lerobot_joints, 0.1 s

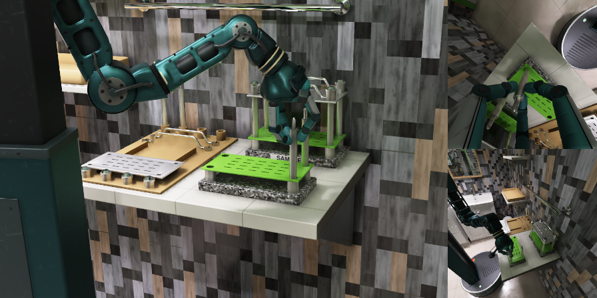R joints 68 14 103 -12 -71 -152, 251 -437 146, 16 -12 -98, 6 99 -11, 13, tips 0 -18 150, 11 6 149, -13 7 149. Torso joints 767. Base. Camera -945 -521 525, 93 18 -32, 18 -98 -3
{"j1.pos": 67.8, "j2.pos": 14.0, "j3.pos": 102.5, "j4.pos": -12.1, "j5.pos": -70.5, "j6.pos": -152.1, "grip.pos": 9, "thumb_x.pos": 0.0, "thumb_y.pos": -17.8, "thumb_z.pos": 150.3, "index_x.pos": 11.0, "index_y.pos": 6.4, "index_z.pos": 149.0, "middle_x.pos": -12.5, "middle_y.pos": 7.2, "middle_z.pos": 149.3, "t1.pos": 766.5, "forward.pos": 0.0, "left.pos": 0.0, "turn_left.pos": 0.0}

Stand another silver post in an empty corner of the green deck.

{"j1.pos": 67.8, "j2.pos": 13.9, "j3.pos": 102.5, "j4.pos": -12.1, "j5.pos": -70.5, "j6.pos": -152.1, "grip.pos": 12, "thumb_x.pos": 0.0, "thumb_y.pos": -20.0, "thumb_z.pos": 150.3, "index_x.pos": 14.2, "index_y.pos": 8.5, "index_z.pos": 149.0, "middle_x.pos": -15.7, "middle_y.pos": 8.3, "middle_z.pos": 149.3, "t1.pos": 766.5, "forward.pos": 0.0, "left.pos": 0.0, "turn_left.pos": 0.0}
